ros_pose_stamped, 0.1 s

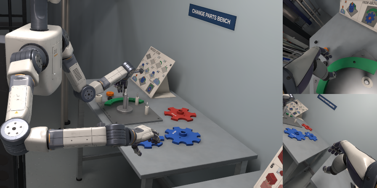R 559 -320 214, 31 40 -86, 53 68 50, 56, tips 15 11 125, 21 82 126, 4 82 125, -12 83 122, -27 85 109. L 385 620 71, 1 0 -100, 45 -89 0, 52, tips 15 -13 125, 23 -80 125, 7 -81 125, -10 -40 66, -21 -39 60. Base. Camera 548 -1542 887, -2 94 -35, 100 5 8
right_pose: {position: {x: 0.5590, y: -0.3205, z: 0.2136}, orientation: {x: 0.314, y: 0.913, z: 0.247, w: 0.084}}
right_gripper: {position: 0.0558}
right_thumb: {thumb_x: 0.0145, thumb_y: 0.0114, thumb_z: 0.1247}
right_index: {index_x: 0.0210, index_y: 0.0819, index_z: 0.1257}
right_middle: {middle_x: 0.0041, middle_y: 0.0825, middle_z: 0.1254}
right_ring: {ring_x: -0.0124, ring_y: 0.0827, ring_z: 0.1217}
right_little: {little_x: -0.0273, little_y: 0.0846, little_z: 0.1094}
left_pose: {position: {x: 0.3853, y: 0.6203, z: 0.0713}, orientation: {x: 0.973, y: 0.229, z: 0.003, w: 0.001}}
left_gripper: {position: 0.0522}
left_thumb: {thumb_x: 0.0152, thumb_y: -0.0133, thumb_z: 0.1245}
left_index: {index_x: 0.0235, index_y: -0.0801, index_z: 0.1254}
left_middle: {middle_x: 0.0067, middle_y: -0.0808, middle_z: 0.1254}
left_ring: {ring_x: -0.0097, ring_y: -0.0403, ring_z: 0.0656}
left_little: {little_x: -0.0213, little_y: -0.0388, little_z: 0.0596}
base: {forward: 0.0000, left: 0.0000, turn_left: 0.000}

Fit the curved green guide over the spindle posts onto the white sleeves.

right_pose: {position: {x: 0.5591, y: -0.3205, z: 0.2134}, orientation: {x: 0.314, y: 0.913, z: 0.247, w: 0.084}}
right_thumb: {thumb_x: 0.0146, thumb_y: 0.0112, thumb_z: 0.1247}
right_index: {index_x: 0.0210, index_y: 0.0821, index_z: 0.1257}
right_ring: {ring_x: -0.0125, ring_y: 0.0826, ring_z: 0.1217}
right_little: {little_x: -0.0274, little_y: 0.0844, little_z: 0.1088}
left_pose: {position: {x: 0.3841, y: 0.6198, z: 0.0493}, orientation: {x: 0.972, y: 0.235, z: 0.001, w: 0.001}}
left_gripper: {position: 0.0525}
left_thumb: {thumb_x: 0.0153, thumb_y: -0.0130, thumb_z: 0.1245}
left_index: {index_x: 0.0235, index_y: -0.0803, index_z: 0.1254}
left_middle: {middle_x: 0.0066, middle_y: -0.0809, middle_z: 0.1254}
left_ring: {ring_x: -0.0098, ring_y: -0.0403, ring_z: 0.0656}
left_little: {little_x: -0.0211, little_y: -0.0388, little_z: 0.0596}
